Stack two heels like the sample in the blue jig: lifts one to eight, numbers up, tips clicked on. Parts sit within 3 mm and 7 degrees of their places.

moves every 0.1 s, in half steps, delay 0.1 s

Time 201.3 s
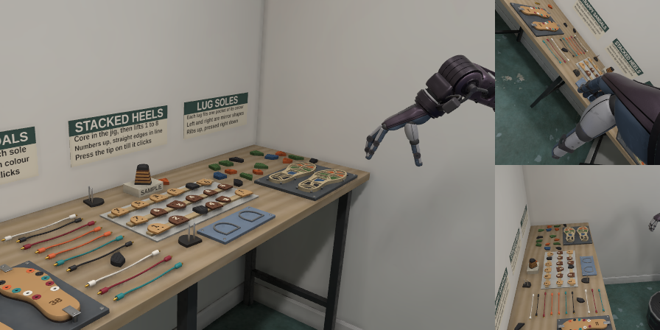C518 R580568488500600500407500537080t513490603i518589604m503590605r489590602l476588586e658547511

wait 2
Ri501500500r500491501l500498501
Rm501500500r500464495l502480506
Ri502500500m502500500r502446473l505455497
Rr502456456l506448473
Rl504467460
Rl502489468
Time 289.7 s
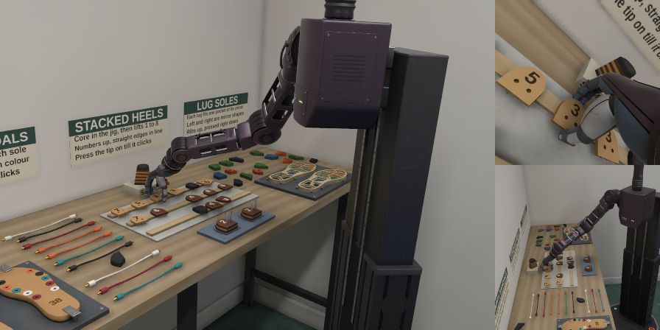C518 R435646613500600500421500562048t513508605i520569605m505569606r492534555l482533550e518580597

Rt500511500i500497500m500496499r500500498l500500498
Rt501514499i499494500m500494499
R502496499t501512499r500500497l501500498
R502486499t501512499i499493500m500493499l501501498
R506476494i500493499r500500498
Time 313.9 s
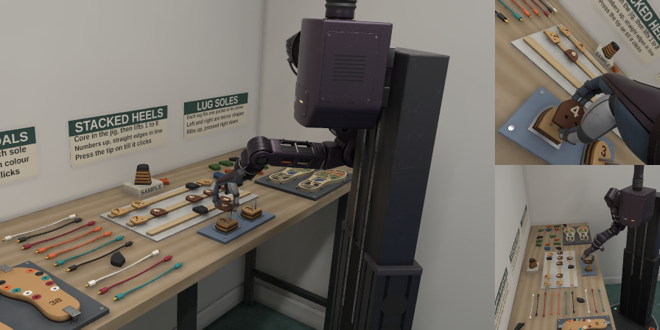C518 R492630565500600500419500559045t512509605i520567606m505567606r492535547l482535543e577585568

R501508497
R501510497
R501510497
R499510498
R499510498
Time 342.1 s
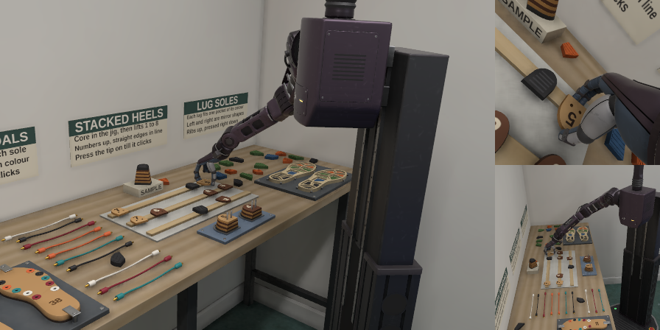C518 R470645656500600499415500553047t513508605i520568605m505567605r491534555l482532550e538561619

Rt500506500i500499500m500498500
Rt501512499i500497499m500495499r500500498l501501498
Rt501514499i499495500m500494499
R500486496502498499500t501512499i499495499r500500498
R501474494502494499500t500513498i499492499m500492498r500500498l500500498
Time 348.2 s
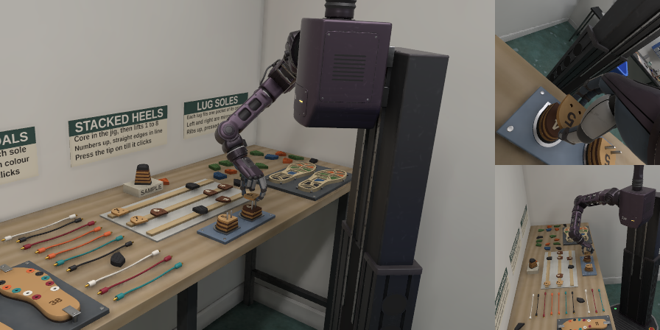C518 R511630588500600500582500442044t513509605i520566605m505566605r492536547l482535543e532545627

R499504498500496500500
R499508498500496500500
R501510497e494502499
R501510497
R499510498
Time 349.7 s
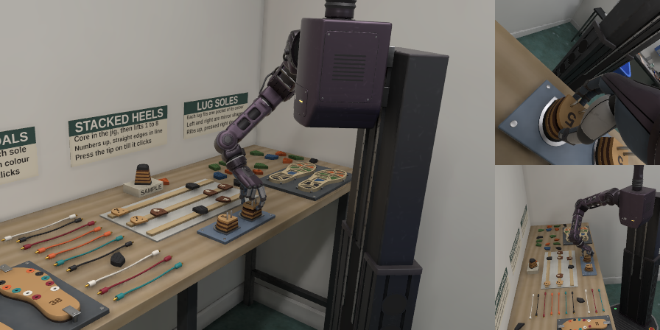C518 R511638588500600500583499444044t513509604i520566605m505566605r492536547l482535543e532551624

R499508498e494500499
hold
hold
hold
hold
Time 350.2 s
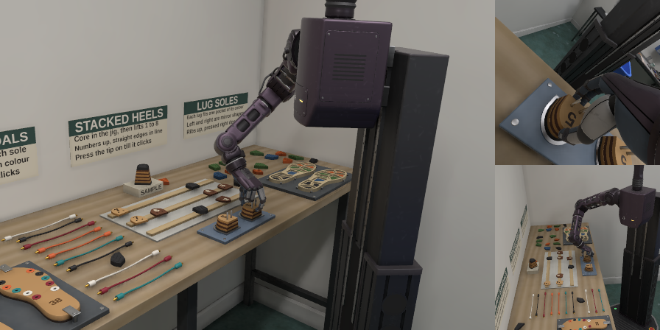C518 R511639588500600500583500444044t513509604i520566605m505566605r492536547l482535543e531552624

Rt500513499
hold
hold
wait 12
Rt500513499m501494499
Rt500506500i500497500m500497500
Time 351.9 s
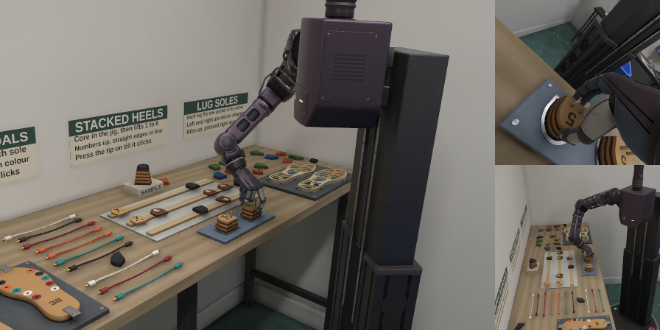C518 R511639588500600500583500444044t513509604i520566605m505566605r492536547l482535543e531552624

Rt500499500i500501500m499500500
Rt500498500i500503500m499502500
Rt500496500i500505500m500504500
R501500497t500492500i500509500m500511500r500500501l500499502
Rt500493500m501509500r500497503l500499503
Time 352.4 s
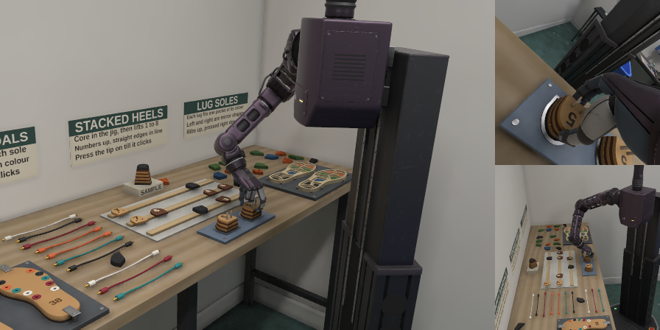C518 R511639588500600500583500444049t512506604i520569605m504568606r492536547l482535543e531552624

Rt500498500r500498505l501498504
Rr500499503l501499504
Rr500500502
Rr500500502l500500502
R499492498t500501500m500499500
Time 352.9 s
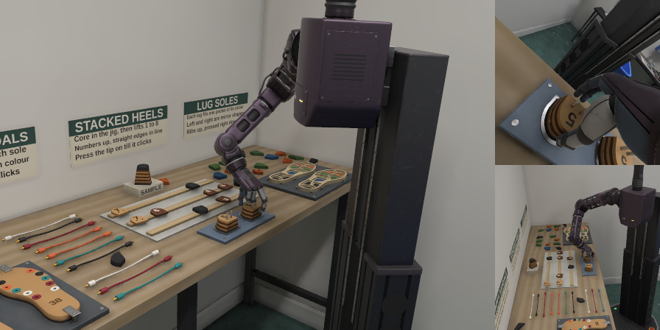C518 R511639588500600500583499444062t512502604i520576605m505577606r492534552l482533548e531552624

R499478498r500500502l500500502
R492464498501508502500r500500502
R479452496500520500500
R456460497500542500500
R430484496500566500500r500500501
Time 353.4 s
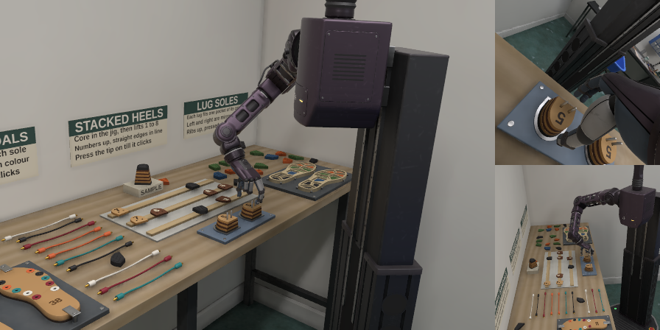C518 R506630588500600500573500431061t512502604i520576605m505576606r492534555l482533550e530544627

R414502494500582500500
R406510492500588500500
R409514493500590500500
R412518495500590500500
R421518494501588502500
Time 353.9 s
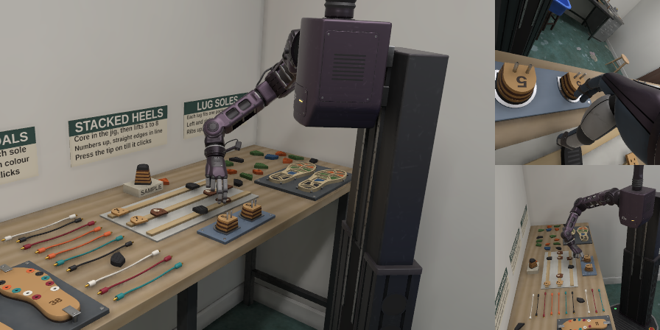C518 R485632587501600500510500400061t512502604i520576605m505576606r492534555l482533550e530549625

R429514495501588502500
R439512495501586502500
R447512495501582502500
R454512493501578502500
R456508489499574503500e515532486
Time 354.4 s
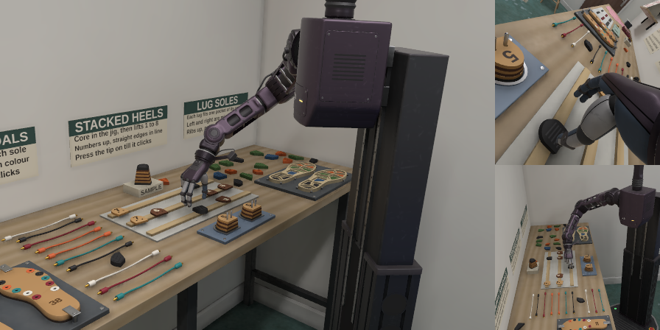C518 R468636587501600500436501423061t512502604i520576605m505576606r492534555l482533550e531553623

R458506488499570503500e543572462
R459508495500576500500e555602436
R455510499503586501500e547616408
R451510500503590501500e525614388
R450512498503592501500e500602373
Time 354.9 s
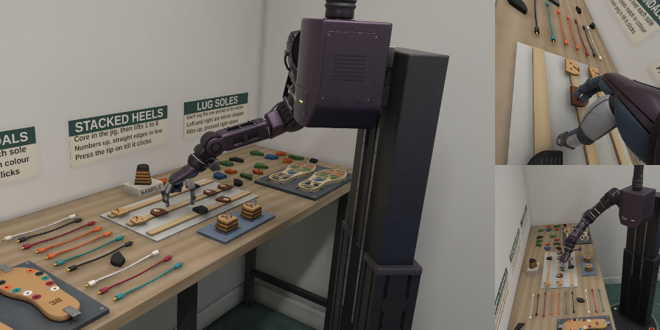C518 R454638585500600499400500492061t512502604i520576605m505576606r492534555l482533550e540578605

R451512497503592501500e476584369
R451510497503588498500
R457508496503576498500
R465508496503564501500
R476506496503546501500
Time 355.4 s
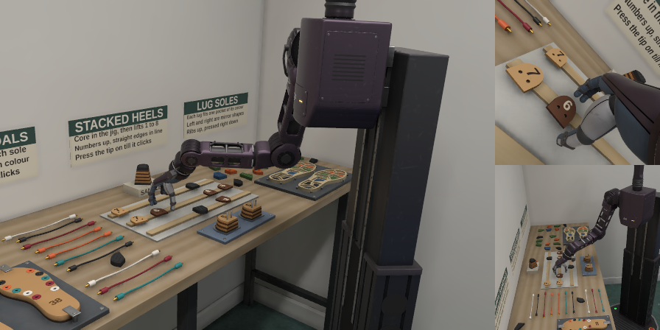C518 R443641585500600499418501557061t512502604i520576605m505576606r492534555l482533550e532592580

R486504497502530499500
R493500497502516499500
hold
hold
hold
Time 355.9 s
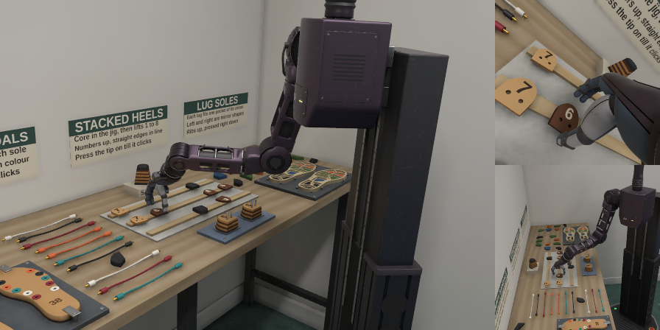C518 R440642585500600500431500572061t512502604i520576605m505576606r492534555l482533550e525593570

R501500497
R501506497t500505500i500495500m500495500
R501518497
R501524497t500505500i500495500m500495500
Rt500504500i500495500m500495500
R502504499t500504500i500495500m500495500
